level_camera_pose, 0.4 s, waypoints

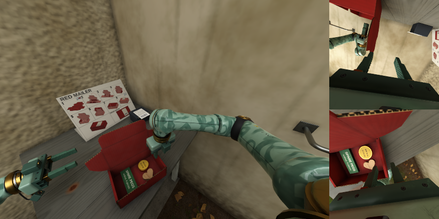R -22 444 307, -8 99 9, 82 1 57, 36. L -351 387 246, 82 0 57, -57 3 82, 60. Base. Head -26 34. Camera 557, 0 56 83, 100 0 0
R495611327492599509582501557036 L412597312582500557443503582060 B500500500 E500500

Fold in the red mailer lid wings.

R492622330496600504582501557028 L423597317582500557443503582059
